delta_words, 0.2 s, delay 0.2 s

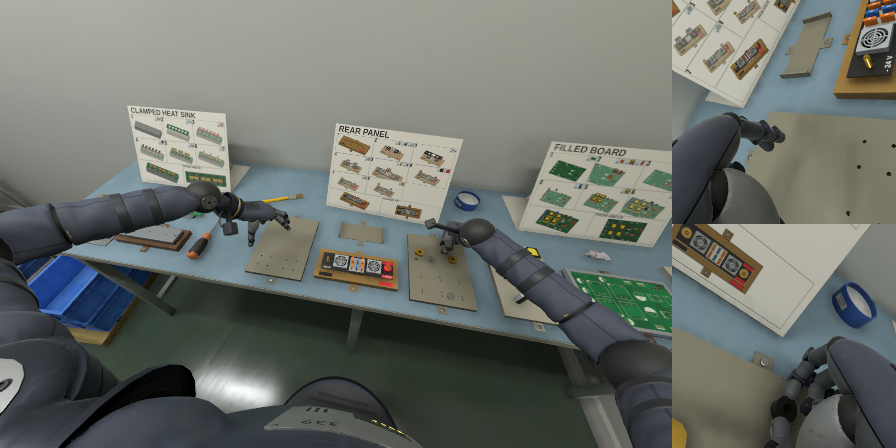R 358 612 434, 0 100 0, 35 0 94, 8, tips 18 30 106, 18 62 108, 7 44 69, -10 40 61, -21 39 55. L -202 534 422, 0 100 0, -82 0 -57, 96, tips 15 12 123, 23 -106 124, 6 -106 125, -10 -40 66, -22 -39 59. Base. Camera 1427, 0 76 66, 100 0 0

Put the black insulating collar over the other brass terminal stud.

R up 16 tipaway 0 close 8t500503499i500495499m500500496r500500497l500501498 Lt500500500i500500500m500501500r500500500l500500500 B500500500
